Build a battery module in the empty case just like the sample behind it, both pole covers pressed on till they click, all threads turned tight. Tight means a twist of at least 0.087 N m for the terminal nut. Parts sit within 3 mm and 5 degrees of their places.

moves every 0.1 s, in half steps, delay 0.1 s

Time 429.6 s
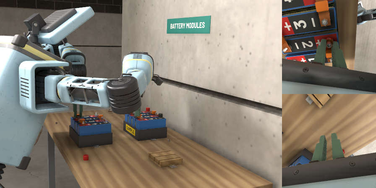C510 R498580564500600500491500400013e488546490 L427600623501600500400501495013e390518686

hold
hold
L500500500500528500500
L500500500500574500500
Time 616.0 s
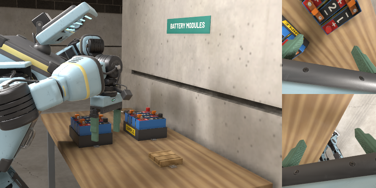C510 R475579493500600500454500411110e424546438 L446570644501600500409501542110e411521713

hold
hold
hold
hold
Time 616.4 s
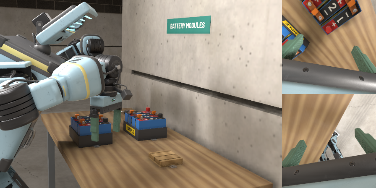C510 R475579493500600500454500411110e424546438 L446570644501600500409501542110e411521713

hold
hold
hold
hold
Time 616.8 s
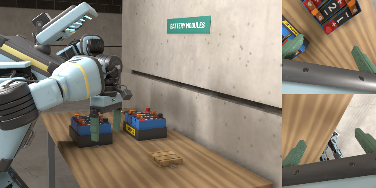C510 R475579493500600500454500411110e424546438 L446570644501600500409501542110e411521713

done
